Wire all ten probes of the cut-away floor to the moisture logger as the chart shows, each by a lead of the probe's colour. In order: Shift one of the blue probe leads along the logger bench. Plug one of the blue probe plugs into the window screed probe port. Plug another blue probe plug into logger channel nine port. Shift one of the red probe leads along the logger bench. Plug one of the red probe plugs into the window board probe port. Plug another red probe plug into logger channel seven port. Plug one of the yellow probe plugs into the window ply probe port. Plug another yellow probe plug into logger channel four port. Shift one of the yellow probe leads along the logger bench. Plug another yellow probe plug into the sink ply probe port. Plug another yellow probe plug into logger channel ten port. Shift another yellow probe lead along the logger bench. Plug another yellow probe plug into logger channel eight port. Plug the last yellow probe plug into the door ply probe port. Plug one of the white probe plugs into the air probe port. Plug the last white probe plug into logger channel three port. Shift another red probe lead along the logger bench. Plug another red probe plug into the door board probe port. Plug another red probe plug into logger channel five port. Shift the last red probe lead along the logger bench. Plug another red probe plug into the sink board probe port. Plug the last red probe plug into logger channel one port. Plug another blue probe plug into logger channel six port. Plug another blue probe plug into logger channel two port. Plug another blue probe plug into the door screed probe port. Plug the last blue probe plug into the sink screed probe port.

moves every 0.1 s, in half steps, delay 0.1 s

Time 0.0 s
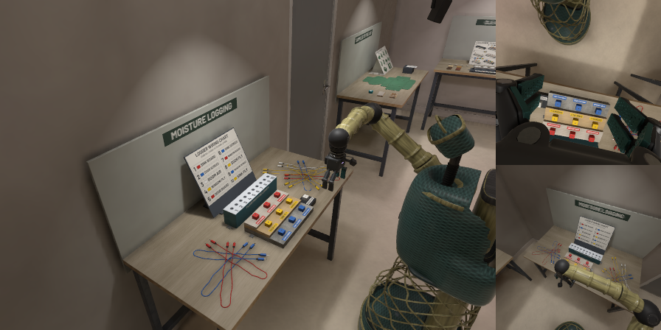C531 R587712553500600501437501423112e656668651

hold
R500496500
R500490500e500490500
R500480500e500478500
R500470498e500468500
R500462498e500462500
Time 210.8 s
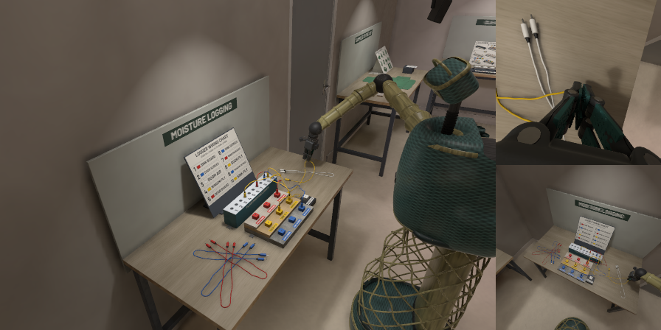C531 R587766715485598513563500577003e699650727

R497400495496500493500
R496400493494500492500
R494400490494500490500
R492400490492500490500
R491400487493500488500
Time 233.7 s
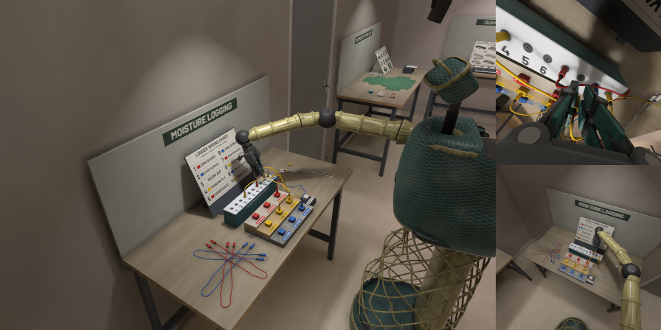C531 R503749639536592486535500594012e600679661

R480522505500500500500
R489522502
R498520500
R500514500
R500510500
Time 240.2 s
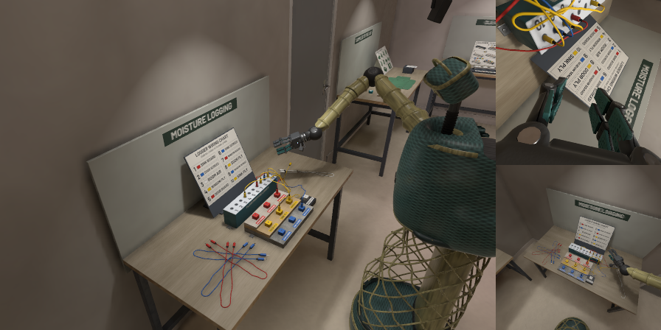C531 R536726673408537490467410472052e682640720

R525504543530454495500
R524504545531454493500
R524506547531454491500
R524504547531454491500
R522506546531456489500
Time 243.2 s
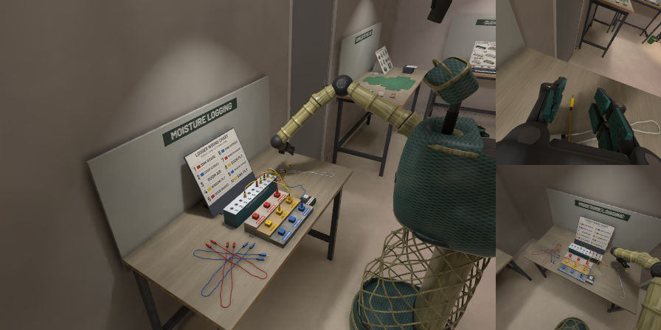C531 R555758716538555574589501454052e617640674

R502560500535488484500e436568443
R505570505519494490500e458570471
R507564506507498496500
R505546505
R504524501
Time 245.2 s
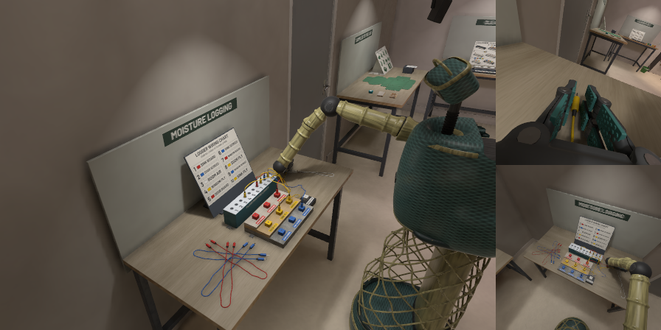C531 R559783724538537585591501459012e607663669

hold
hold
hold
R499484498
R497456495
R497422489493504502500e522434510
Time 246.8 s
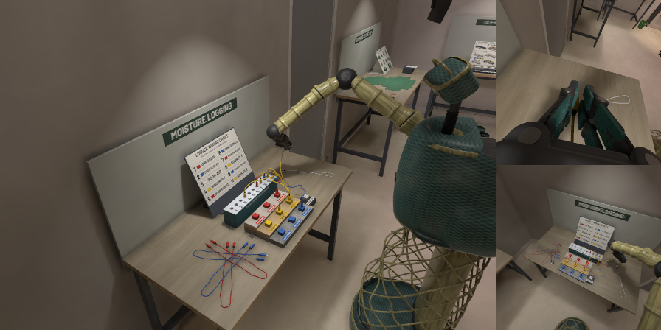C531 R550736694543573554578501437012e625626673

R474476397480516516500e504488493
R474482395479516518500e502490492
R472486394479516518500e500492492
R473490392479516518500e498496493
R475494393481516518500e496496493
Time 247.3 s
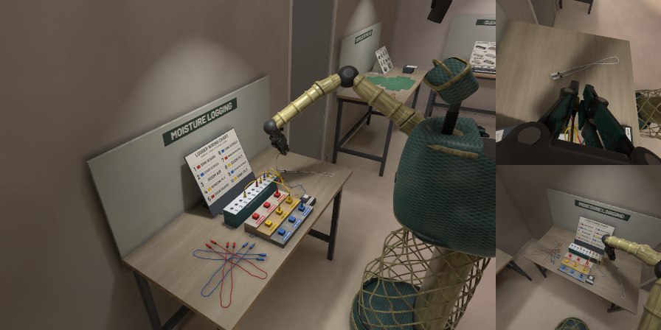C531 R542731666536587534567501426012e625623671

R475496393481516520500e496496491
R475498393481516520500e495496488
R475500393483516520500e493498488
R473502391485516521500e491498486
R475504391485516521500e492498484
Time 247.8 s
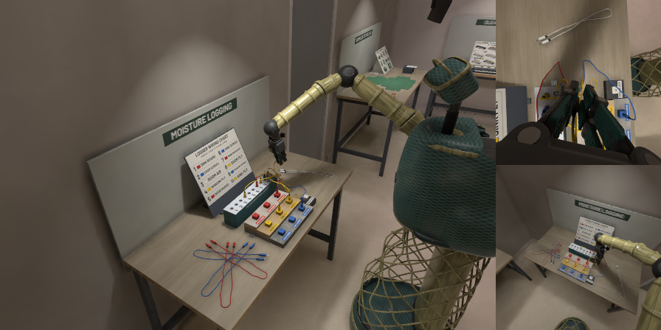C531 R535731637522596516556501417012e623621666

R475506391485516521500e490496481
R475506393484516523500e489496479
R475510393484516523500e488496474
R475512393487514521500e485496468
R475514393489514522500e483494461
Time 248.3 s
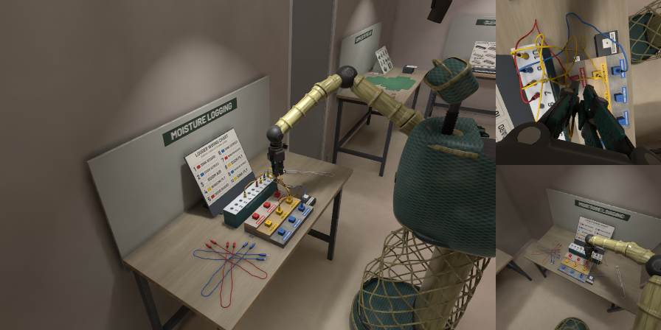C531 R527733609504600502543501410012e619620659

R475516393488516524500e482492455
R475520393488516524500e482490448
R476524395490514524500e478490437
R476530397492514525500e477490426
R477538400492514523500
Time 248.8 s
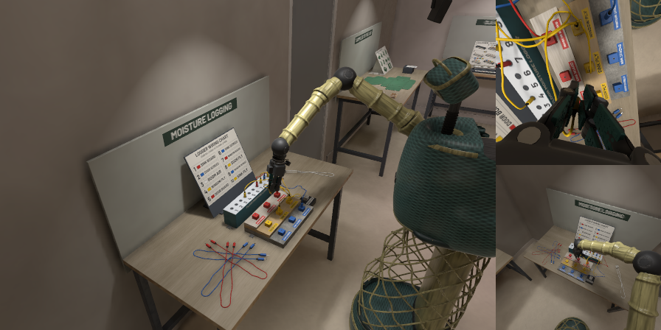C531 R520739581482598496529501404012e613618642

R478546404492514523500
R481554419492514523500
R485556435493512519500
R492550457496508516500
R496540474497506512500e494500431
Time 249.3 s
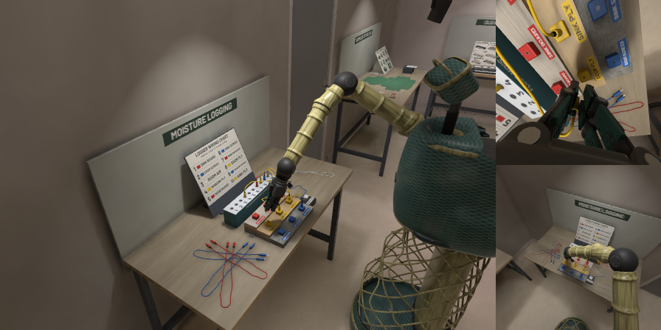C531 R515753562464593494518501402012e607616615

R499522487e496502466
hold
hold
hold
R508508502
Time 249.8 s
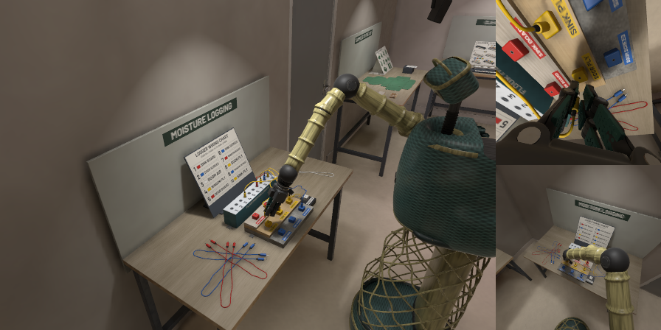C531 R514756560462592494517500401012e607616611

R515516506
R519520507
R517522506
R509522504
R504520501
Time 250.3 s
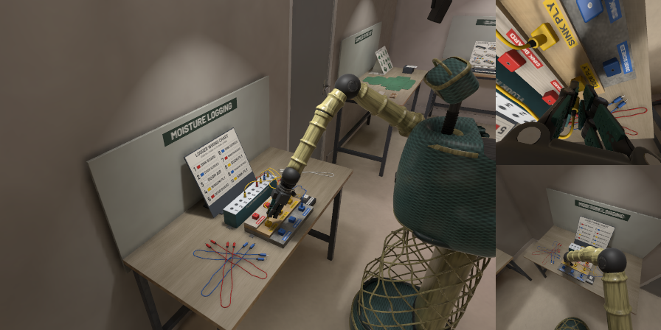C531 R518761562461592494517500401012e607616607

R502514499
R500510500
R500508500e494510507
R500506500e495510511
R500504502e498504508
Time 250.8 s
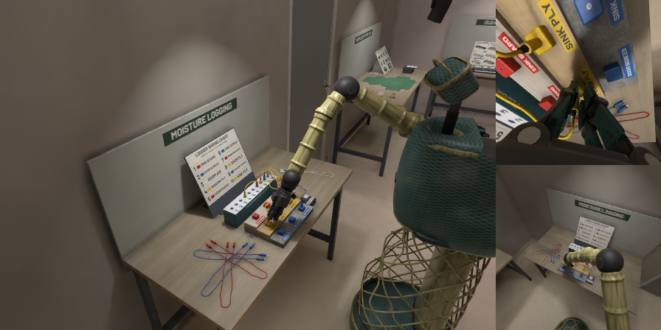C531 R518764562461592494517500401012e605618606

hold
hold
hold
R500506500e497506503
R500510500e494510509
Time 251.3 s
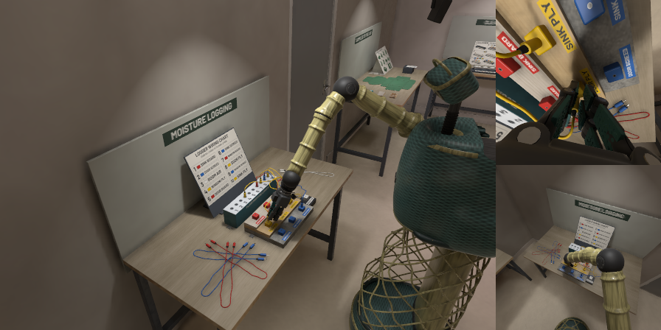C531 R518765562461592493517500401012e605619607

R500512500e493512513
R500516500e490516514
R500518500e490518514
R500516500e490518516
R500520500e489522520
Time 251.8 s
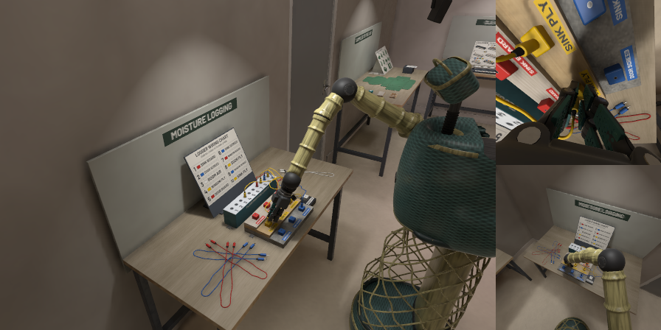C531 R518766562460592493517500401012e604621610

R500524500e489524522
Re489520518
hold
hold
hold
R502506500
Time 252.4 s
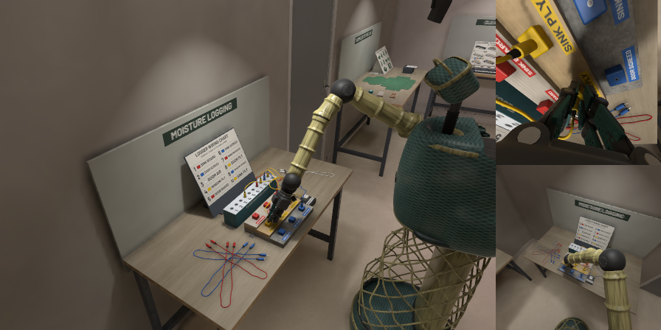C531 R518768562460591493517500401012e603622611

R502500500
R502498500
R502498500500500498515
hold
hold
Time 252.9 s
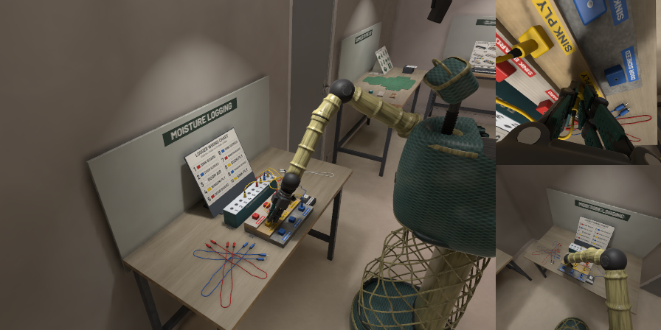C531 R518767562462592494517500401023e603623613

hold
R500496500
R505478503
R511454507
R517428514501506496500e530462546
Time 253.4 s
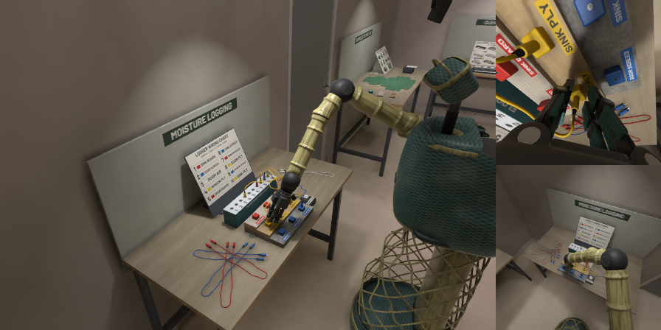C531 R519764562462592494517500401027e605619615

R521408524500512492500e536458564
R520402536501518486500e538460571
R517406547502522482525e535468568
R518422562500526482500e533478568
R517434576499530479500
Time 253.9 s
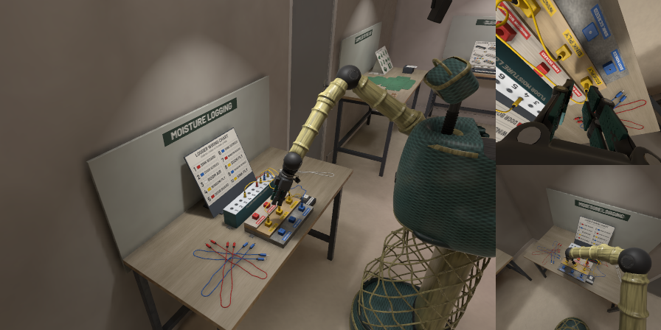C531 R524740571471596500502500400031e616609632

R519452591497534477500
R522464598497538477500e526496564
R521474602495542476500e524502563
R518480603494544476500e522506563
R518486603492546475500e520512562
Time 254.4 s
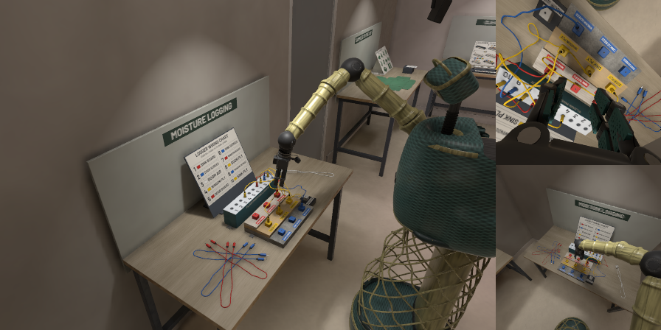C531 R530729597491600502467499406052e624607650

R516490603489548477500e519516564
R515492598489550479500e521520565
R514494596486550480500
R513496592484550482500
R511496589483550484500
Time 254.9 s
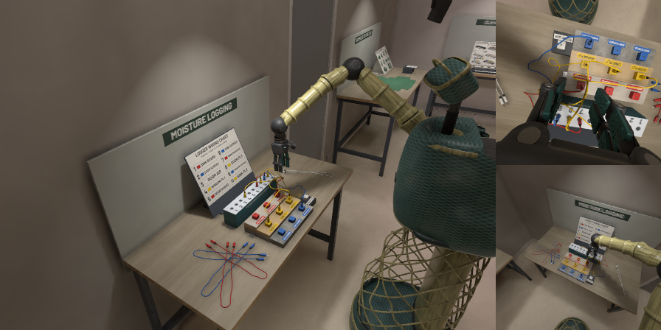C531 R535726623509599490428499431052e631612668

R510500585481548485500e529528567
R510504585481550487500e532534572
R511508583480550489500e536532571
R509510580479550493500e541530568
R510516577479550495500e546530567
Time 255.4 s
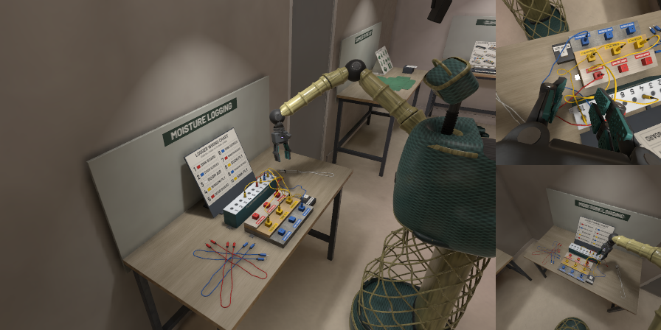C531 R538727647510594466404500472052e641620686

R511520573480550497500e548532565
R509522572480550499500e554534567
R510526570479550501500
R510528568479550503500
R511532564478550505500
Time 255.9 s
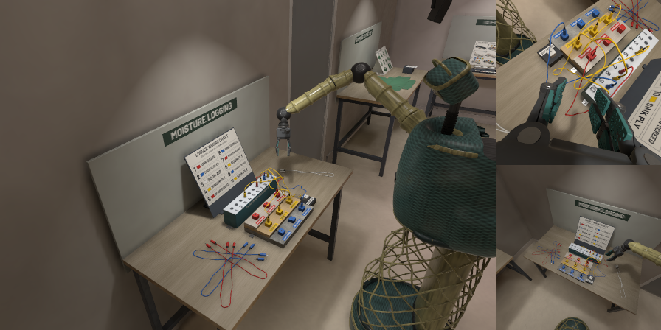C531 R542733667490585448402500520052e656629703

R512534561480550507500
R513538557481550510500
R512540554483550510500e571544554
R512544550485552513500
R511544546486552515500
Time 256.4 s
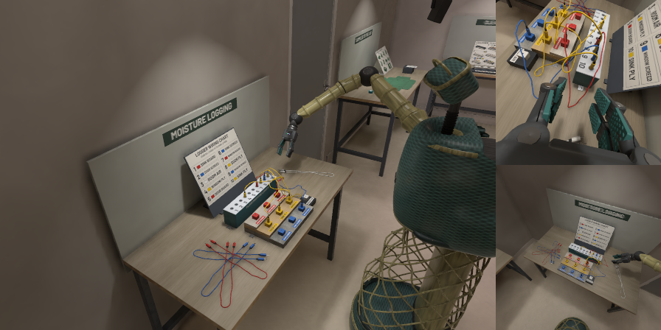C531 R545744683457573446422501563052e675640718

R512544542486550515500
R514546536488550518500
R512548534489552518500
R513550530493552519500
R512550528495550519500
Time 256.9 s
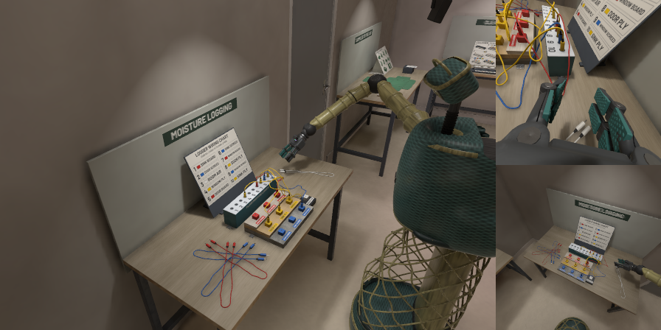C531 R548757694425558468461501592052e692659728

R512552526495552519500e549608526
R511548521497552520500e525590514
R509542513501546521500e506578508
R508538510502542519500e497564505
R505530505502532517500
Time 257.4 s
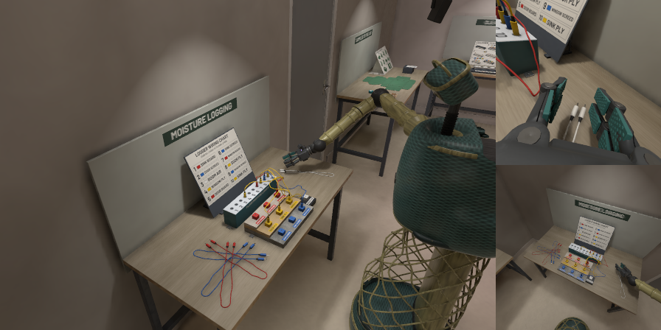C531 R552770701410544506506500600052e699681732

R504524501502524511500
R500512498501512506500
R499500498501504502500
hold
hold
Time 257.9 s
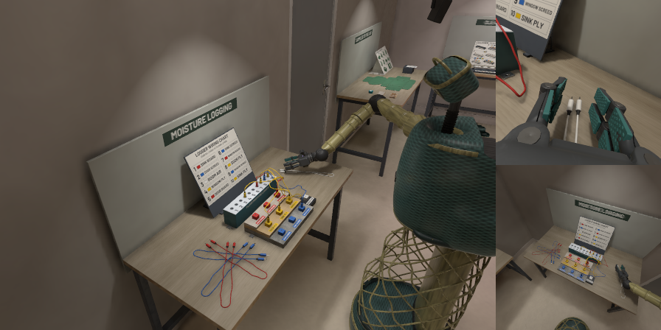C531 R553774702409538520521500598052e697686732

R500508492498500491474
R499514485496500483500
R498514481495500476500
R499514479496500474500
R500516484497500479500
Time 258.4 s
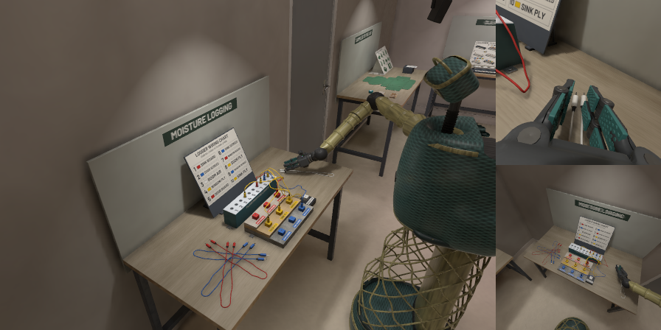C531 R553777699415550518521500598026e690678730

R500520490497500485500
R499520496
R498514500
R498506510500500498500
R494500517
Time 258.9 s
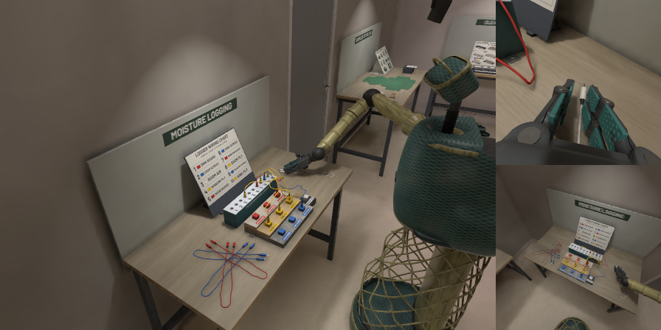C531 R553782697420558517521500598026e685676729

R484498515
R477500509
R474500504
R477498501
R485498501
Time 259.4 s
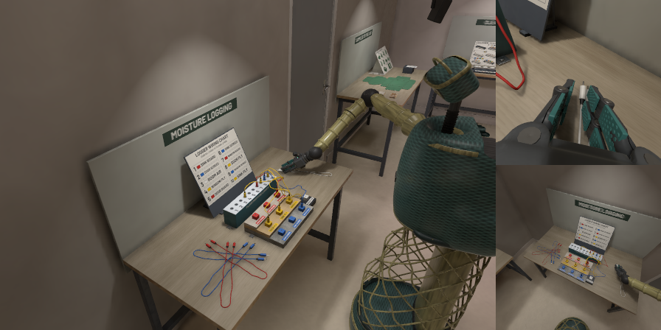C531 R547782701420558517521500598026e681675728

hold
R500500498
R500498498500500500474
hold
hold
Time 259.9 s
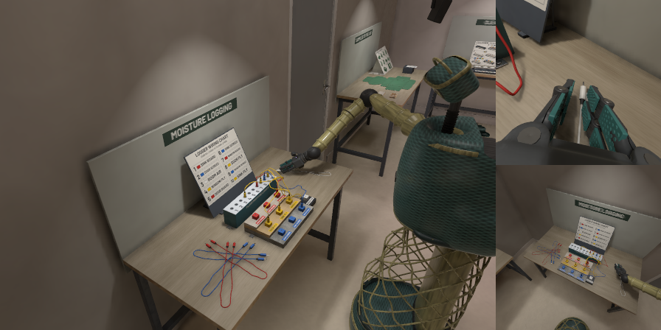C531 R546782701420558517521500598014e680675728

R500500498
hold
hold
hold
hold
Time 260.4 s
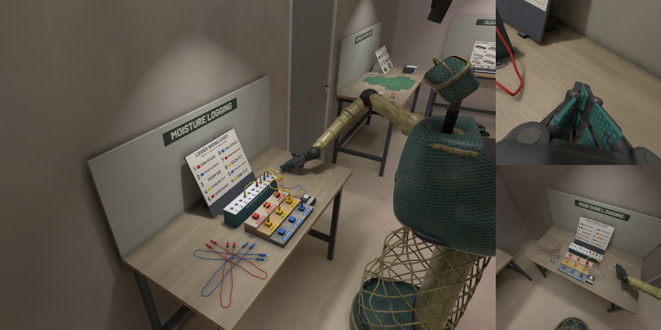C531 R546782701420558517521500598000e680675728

hold
R500498498
hold
hold
hold
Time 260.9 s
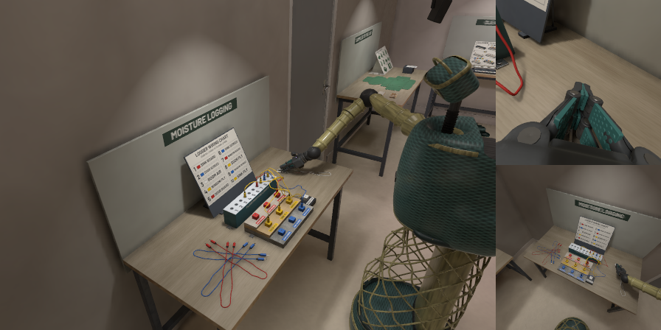C531 R546782701420558517521500598000e680675728

hold
R501490502502500509510
R502480507502500517540
R506474510503500521540
R504470509505500524537
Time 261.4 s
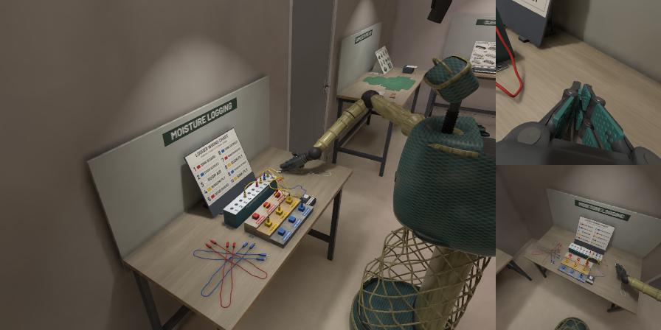C531 R547779702416551518521500598027e687681730

R502474507505500522500
R503480505504500517500
R501490502503500511500
R500496500
hold
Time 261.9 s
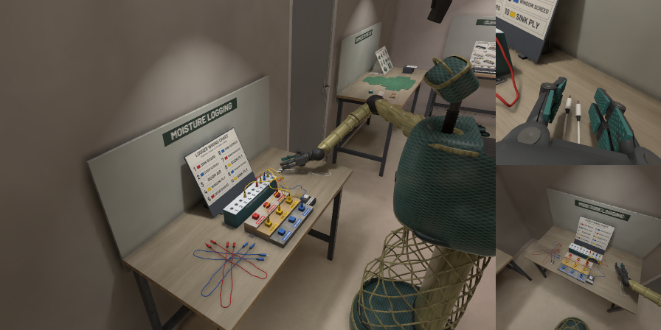C531 R547774703410538520521500598051e693687731

hold
hold
R485514492500496500466
R472530487500490500500
R472536487500490500500
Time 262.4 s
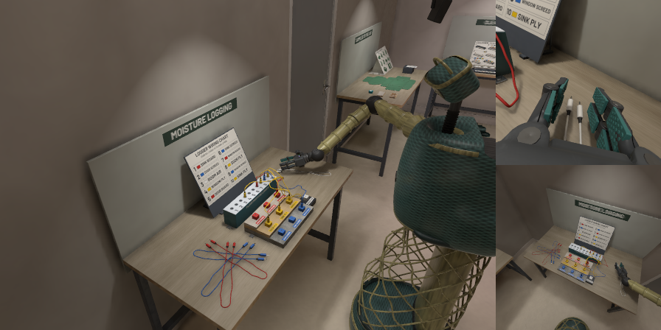C531 R544777702409538517518500598025e690689730

R482534491500494500500
R493526496
R499516498500498502500
R500508498
hold
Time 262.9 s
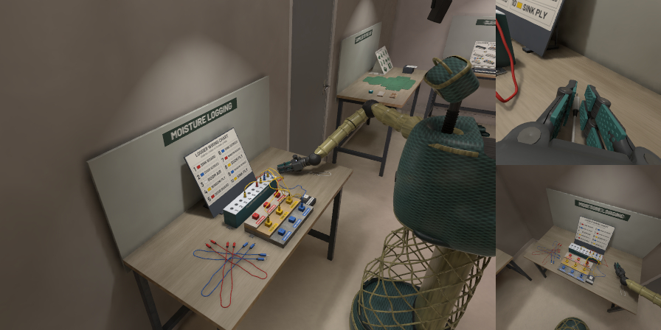C531 R542784701408537513515500599017e687694730

hold
R500498498500500500483
hold
hold
hold
